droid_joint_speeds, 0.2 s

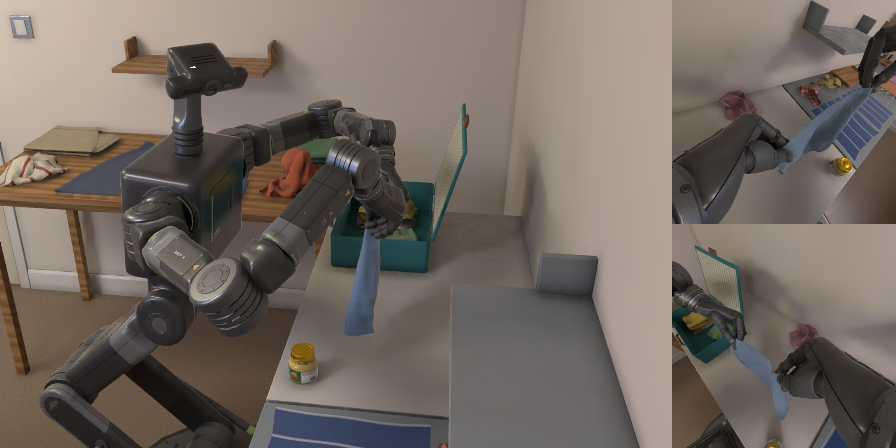R joints 99 46 -62 103 108 -79 46, 431 -87 343, -40 41 -82, 86 48 -18, 0, tips 15 50 123, 22 57 127, 4 41 122, -12 47 122, -27 49 109. L joints 96 62 -80 119 106 -51 58, 413 97 256, -34 -66 -67, -94 28 21, 0, tips 16 -46 125, 22 -56 127, 4 -46 125, -13 -47 121, -28 -49 110. Torso joints 243. Base. Camera 644 -1337 951, -20 88 -44, 98 22 0

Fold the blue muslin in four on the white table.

[0.14, -0.01, -0.21, 0.28, -0.33, 0.05, 0.61, 1.00, 0.000, 0.000, 0.000, 0.000, 0.000, 0.000, 0.000, 0.000, 0.000, 0.000, 0.000, 0.000, 0.000, 0.000, 0.000, 0.51, 0.07, -0.20, 0.09, -0.17, -0.41, 0.32, 1.00, 0.000, 0.000, 0.000, 0.000, 0.000, 0.000, 0.000, 0.000, 0.000, 0.000, 0.000, 0.000, 0.000, 0.000, 0.000, 0.000, 0.000, 0.000, 0.00]
